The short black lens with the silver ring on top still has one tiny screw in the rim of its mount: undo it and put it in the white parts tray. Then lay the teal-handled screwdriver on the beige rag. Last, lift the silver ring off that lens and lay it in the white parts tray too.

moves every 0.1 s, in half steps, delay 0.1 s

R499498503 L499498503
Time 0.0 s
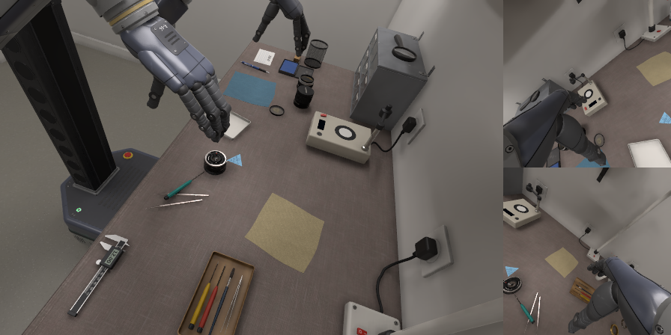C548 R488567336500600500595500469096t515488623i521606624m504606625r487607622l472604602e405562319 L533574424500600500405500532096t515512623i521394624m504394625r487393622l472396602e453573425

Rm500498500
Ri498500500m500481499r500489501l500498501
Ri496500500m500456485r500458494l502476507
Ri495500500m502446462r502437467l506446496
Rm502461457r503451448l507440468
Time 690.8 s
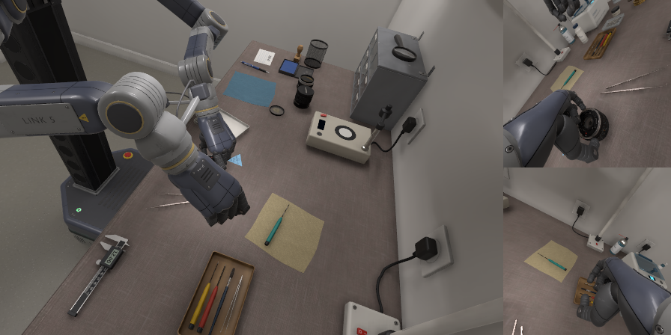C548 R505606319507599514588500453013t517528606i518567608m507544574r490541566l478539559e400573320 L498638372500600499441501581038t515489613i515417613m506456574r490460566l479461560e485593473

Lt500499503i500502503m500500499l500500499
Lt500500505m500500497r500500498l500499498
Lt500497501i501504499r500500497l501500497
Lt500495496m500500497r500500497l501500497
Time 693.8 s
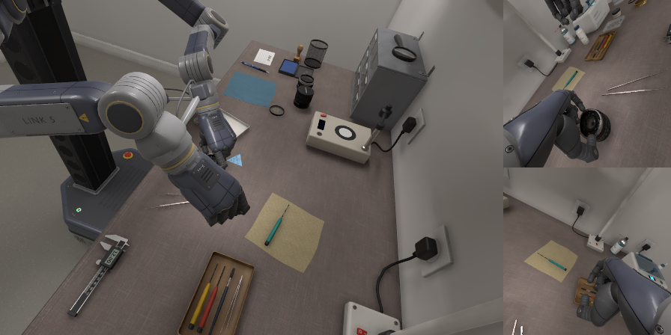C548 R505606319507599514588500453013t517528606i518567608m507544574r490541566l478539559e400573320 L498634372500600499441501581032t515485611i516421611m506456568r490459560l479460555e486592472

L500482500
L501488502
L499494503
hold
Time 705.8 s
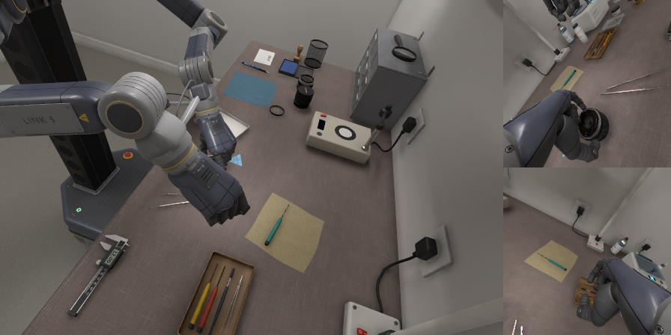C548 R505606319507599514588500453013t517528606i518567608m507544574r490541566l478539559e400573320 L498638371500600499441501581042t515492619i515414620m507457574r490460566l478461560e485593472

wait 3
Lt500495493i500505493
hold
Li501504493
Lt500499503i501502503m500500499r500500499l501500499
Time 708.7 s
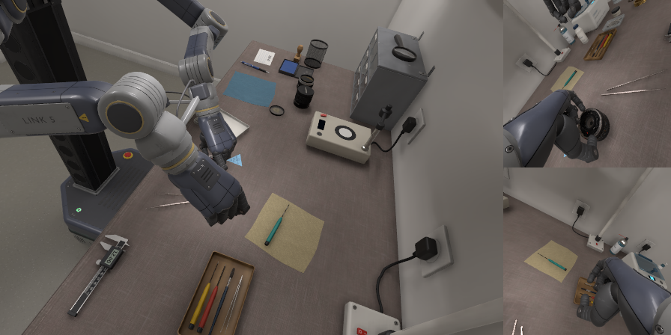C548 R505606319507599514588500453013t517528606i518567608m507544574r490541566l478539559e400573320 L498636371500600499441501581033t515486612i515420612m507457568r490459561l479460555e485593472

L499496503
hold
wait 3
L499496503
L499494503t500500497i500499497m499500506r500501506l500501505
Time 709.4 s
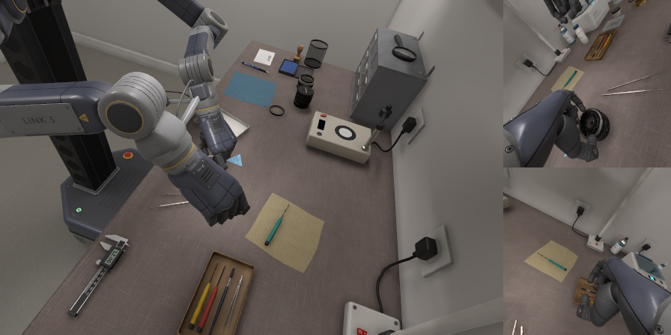C548 R505606319507599514588500453013t517528606i518567608m507544574r490541566l478539559e400573320 L498636371500600499441501581031t515485612i515421612m507457568r490459561l479460555e485592472

L499494503t500500499i500500499r500501505l500501504
L499494503t500499500i500501500m500500502r499500501l500500501
Lt500501500i500501500m500500501r500500501l500500501
Lt500499500i500501499m500500499r500500499l501500499
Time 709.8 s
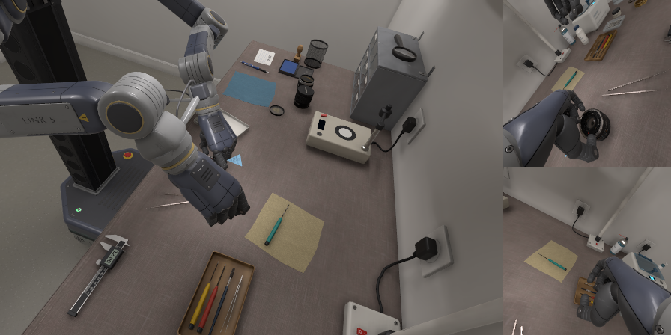C548 R505606319507599514588500453013t517528606i518567608m507544574r490541566l478539559e400573320 L498635371500600499441501581031t515485611i515422611m506457572r490460564l478460558e485592472

Li500501499m500500498r500499498l501500498
Lm500500497r500500497
Lm500500497r500499498l500500498
Lr500499498
hold
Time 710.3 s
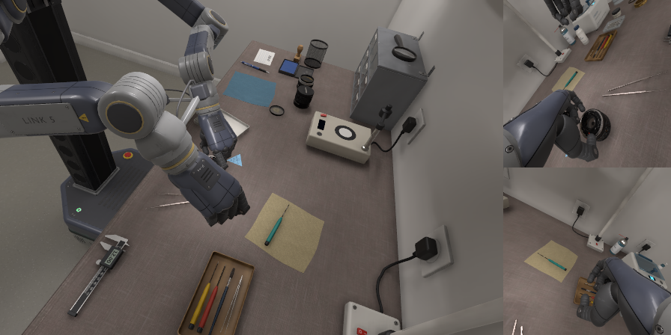C548 R505606319507599514588500453013t517528606i518567608m507544574r490541566l478539559e400573320 L498635371500600499441501581029t515484610i516423610m506457569r490459561l479460556e485592472

Lt500501501i500498502m500500501r500500501l500500501
Lt500504504i500495505m500500503r500501503l500500502
Lt500505504i500493506m500500505r500502503l500500504
Lt500505504r500501503l500501502
Ll500500502
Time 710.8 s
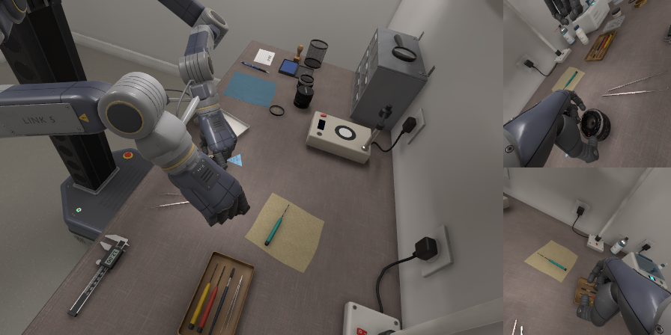C548 R505606319507599514588500453013t517528606i518567608m507544574r490541566l478539559e400573320 L498635371500600499441501581039t515490615i515415616m506457574r490460565l478461559e485592472

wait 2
Lt500501500
L498502501
L498506501
L498508501
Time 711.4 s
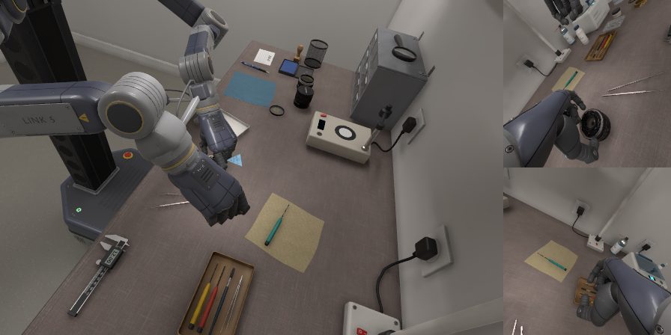C548 R505606319507599514588500453013t517528606i518567608m507544574r490541566l478539559e400573320 L498636371500600499441501581040t515491616i515415617m506457574r490460566l478461560e485592471

L499508503
hold
hold
hold
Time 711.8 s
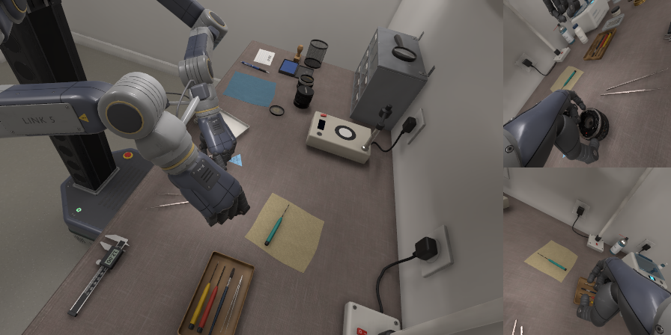C548 R505606319507599514588500453013t517528606i518567608m507544574r490541566l478539559e400573320 L498637371500600499441501581041t515491616i515415617m506457574r490460566l478461560e485593472

Lt500495493i500506493
hold
Lt500496495i500501498
Lt500499504i500500504m500500499r500499499l501500499
Lm500500497r500499498l501500497
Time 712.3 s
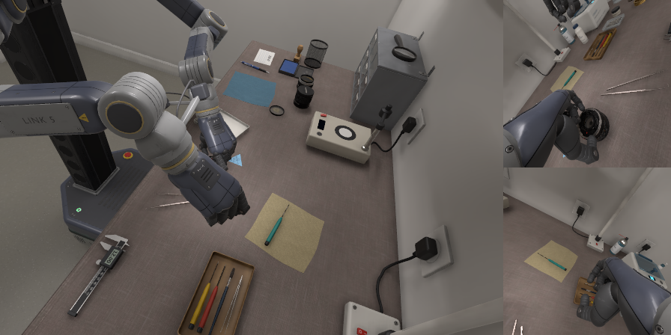C548 R505606319507599514588500453013t517528606i518567608m507544574r490541566l478539559e400573320 L498637371500600499441501581034t515487610i515419612m506457574r490460566l478461560e485593472

Lt500498500i500504498r500500497
Lm500500497r500500497l500500497
Lm500500497
Lr499499498l500499499
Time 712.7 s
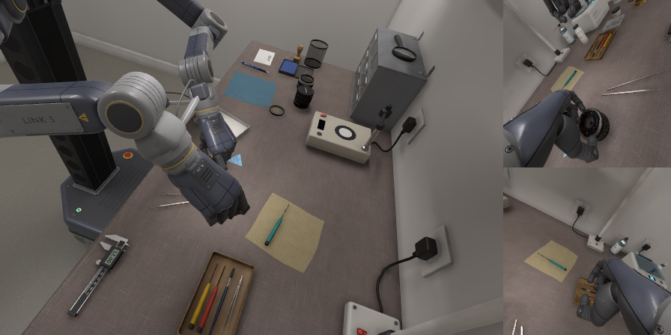C548 R505606319507599514588500453013t517528606i518567608m507544574r490541566l478539559e400573320 L498637371500600499441501581033t515487611i515420612m506457570r491460562l479461556e485593471

hold
Ll500500499
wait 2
L499498503
L499496503
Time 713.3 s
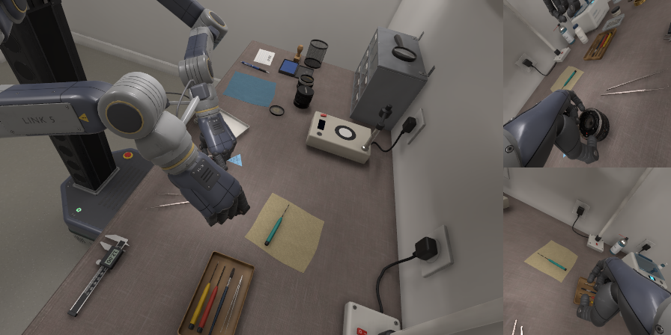C548 R505606319507599514588500453013t517528606i518567608m507544574r490541566l478539559e400573320 L498637371500600499441501581034t515487611i515420611m506457569r490459561l478460555e485593472

hold
hold
hold
hold
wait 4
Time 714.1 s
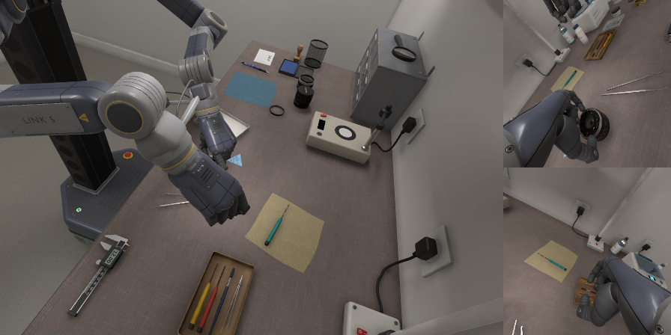C548 R505606319507599514588500453013t517528606i518567608m507544574r490541566l478539559e400573320 L498637371500600499441501581032t515486611i515421611m506457569r490459561l478460555e485593472

hold
hold
hold
L498498501
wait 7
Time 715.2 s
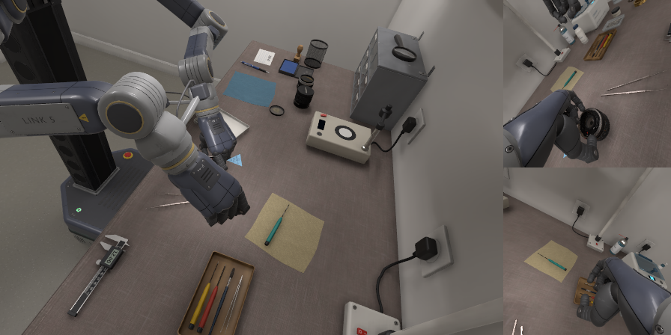C548 R505606319507599514588500453013t517528606i518567608m507544574r490541566l478539559e400573320 L498637371500600499441501581032t515486611i515421611m506457569r490459561l478460555e485593471

hold
hold
L499498503
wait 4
L499498503
hold
hold
hold
